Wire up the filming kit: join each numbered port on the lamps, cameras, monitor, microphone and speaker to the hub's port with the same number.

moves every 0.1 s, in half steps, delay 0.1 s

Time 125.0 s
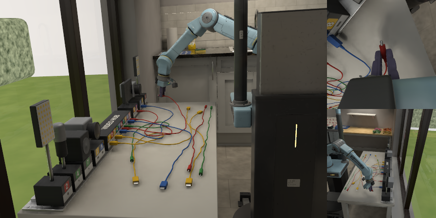C516 R487609703481598508537500593010e560512673

R454518550500446500500
R458528534500464500500
R468532518500480500500
R478528506
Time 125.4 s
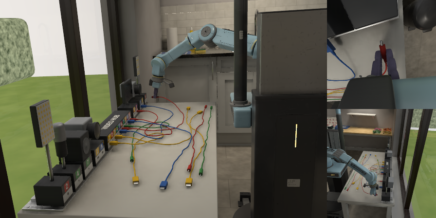C516 R479614710480598503515500599010e557530677

R485522502
hold
R498504499
R500500500
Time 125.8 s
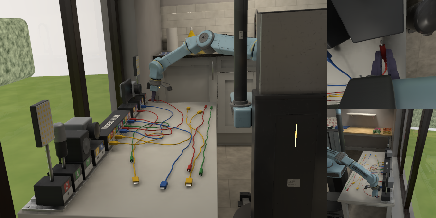C516 R477617710480598503514500599010e555534677

R500500500500498500500
hold
hold
R498500501
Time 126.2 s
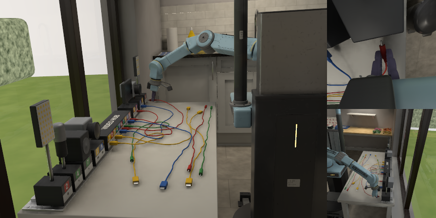C516 R477617710480598503513500599010e555534677

R494500500
R492502500
R489502501
R487500503
